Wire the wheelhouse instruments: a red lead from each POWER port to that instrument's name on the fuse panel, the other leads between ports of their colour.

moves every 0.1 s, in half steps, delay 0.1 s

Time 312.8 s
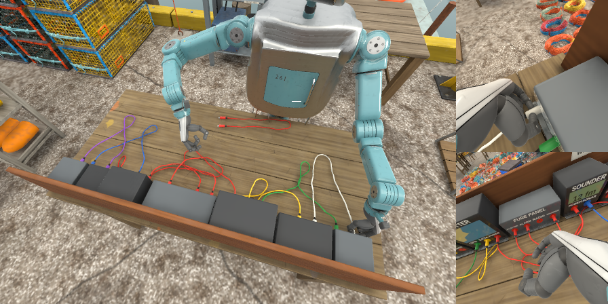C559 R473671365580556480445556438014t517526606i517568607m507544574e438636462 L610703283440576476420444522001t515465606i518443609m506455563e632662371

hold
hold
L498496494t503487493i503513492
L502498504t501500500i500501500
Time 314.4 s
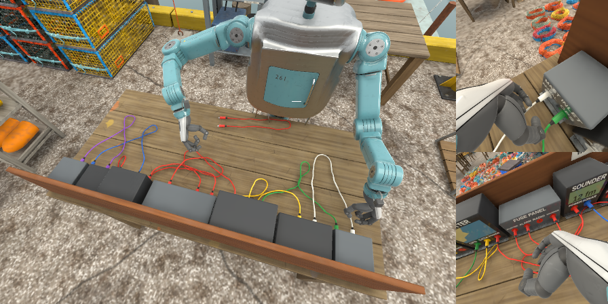C559 R472671364580556480445556438014t517526606i517568607m507544574e438637462 L605693298443581484423454544015t517474607i517432608m506457574e639669381

L432504566481566477500
L430502566477566481500
L430502566475566483500
L428502566472568487500
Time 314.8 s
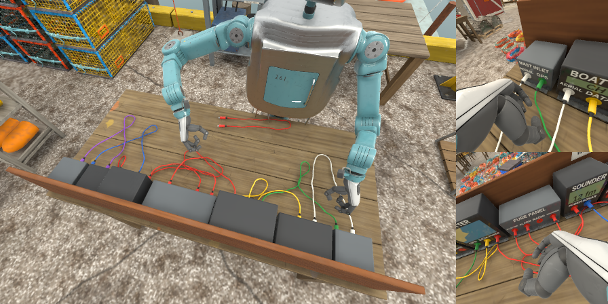C559 R473671364580556480445556438014t517526606i517568607m507544574e438637462 L591694313452587495448476582014t517474607i517432608m506457574e645673388

L430506564470568491500
L434512562470564495500
L448512548476550499500e531500523
L463508535484534501500e524496513
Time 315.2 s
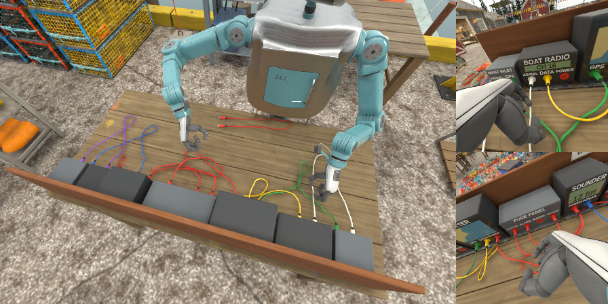C559 R473671365580556480445556438014t517526606i517568607m507544574e437637462 L576696326455589498492498600014t517474607i517432608m506457574e651674395

L481504517494518502500e512496504
L494500506
L500500500500500500500
L500500498
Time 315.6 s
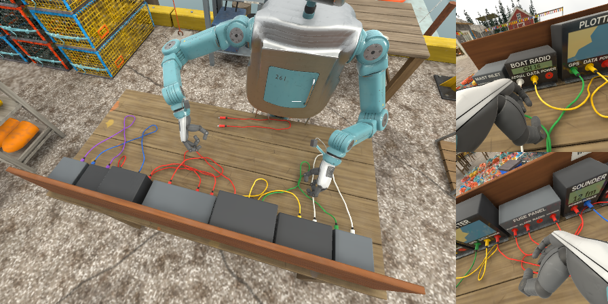C559 R472671364580556480445556438014t517526606i517568607m507544574e438636462 L575696328455589499497500600014t517474607i517432608m506457574e653674396

hold
B499498500
B495493500
B489486500
B484479500
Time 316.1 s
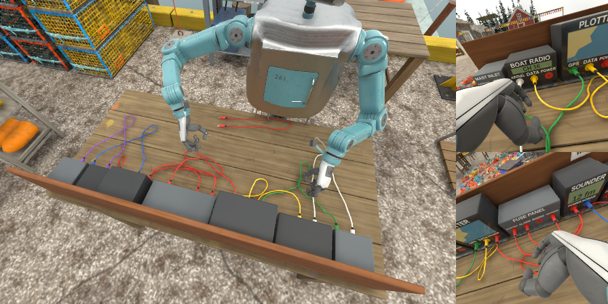C559 R471672366580557480445556438014t517526606i517568607m507544574e435637465 L573696329455589499497500600014t517474607i517432608m506457574e650674398

B479473500
B475467500
B471461499
B467456499
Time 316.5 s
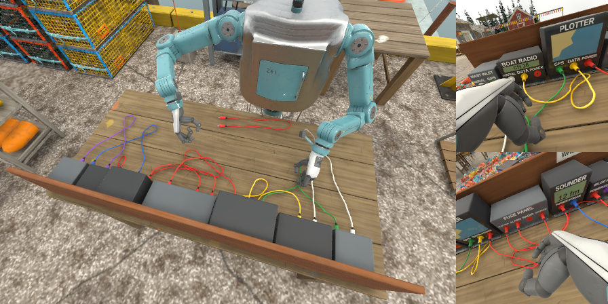C559 R459671382580557480445556438014t517526606i517568607m507544574e424637480 L561696345454589499497500600014t517474607i517432608m506457574e639674413

B464453500
B462450500
B460448500
B459447499
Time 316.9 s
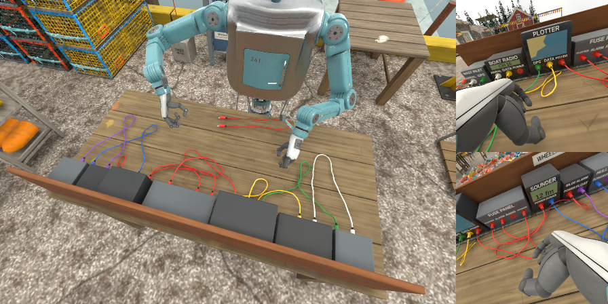C559 R442671404580556480445556438014t517526606i517568607m507544574e407637502 L544696367455589499497500600014t517474607i517432608m506457574e622674435

B459446499
B460447500
B462449500
B464452500
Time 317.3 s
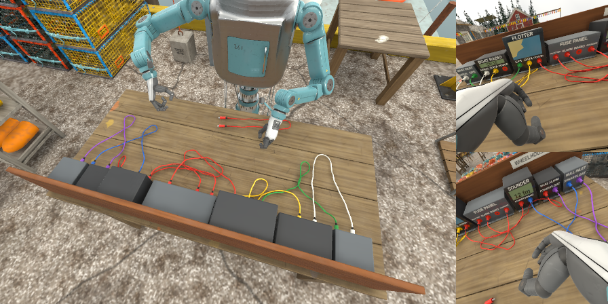C559 R425671425580556480445556438014t517526606i517568607m507544574e388636526 L527696388455589499497500600014t517474607i517432608m506457574e603674458

B466456500
B469460499
B473465499
B478470500
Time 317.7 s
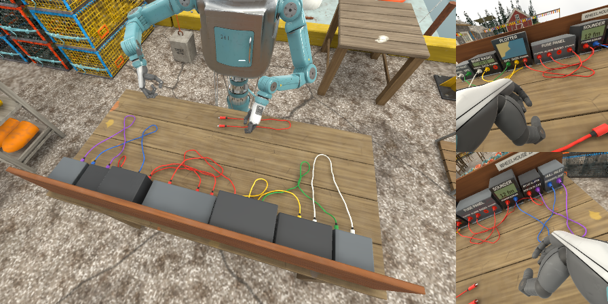C559 R410671445580556479445556438014t517526606i517568607m507544574e374636545 L512696408455589499497500600014t517474607i517432608m506457574e589674477

B483476500
B488483500
B492491500
hold
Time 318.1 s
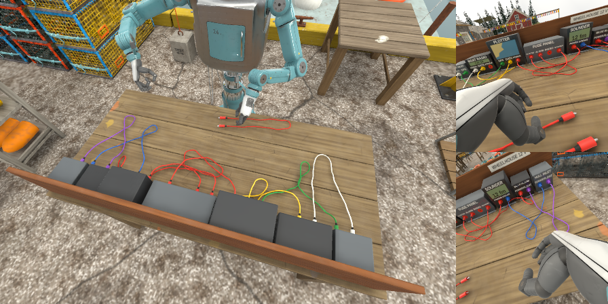C559 R402672454580556479445556438014t517526606i517568607m507544574e368636552 L504696417455589499497500600014t517474607i517432608m506457574e583674484

hold
hold
hold
hold
